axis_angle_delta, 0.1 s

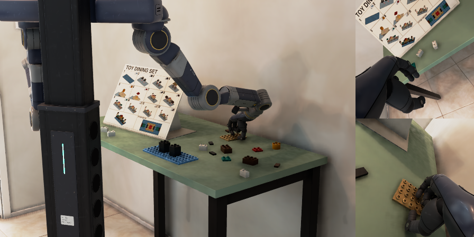R 555 -415 766, 11 11 -99, 69 71 15, 17, tips 17 24 106, 17 69 107, 6 44 74, -10 40 66, -21 39 60. L 382 289 886, 0 0 -100, -82 57 0, 41, tips 15 -18 124, 24 -75 126, 7 -75 126, -10 -40 66, -21 -39 60. Base. Camera -1655 -800 1413, 93 27 -24, 28 -96 -1

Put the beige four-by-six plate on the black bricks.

right position: 0.0 0.0 -0.1; gripper: 1.8; thumb: 0.0 0.1 0.0; index: 0.0 0.0 0.0; middle: 0.0 0.0 0.0; ring: 0.0 0.0 0.0; little: 0.0 0.0 0.0
left position: 0.0 0.0 0.0; gripper: 4.2; thumb: 0.0 0.0 0.0; index: -0.1 0.0 0.0; middle: 0.0 0.0 0.0; ring: 0.0 0.0 0.0; little: 0.0 0.0 0.0
base: 0.0 0.0 0.0
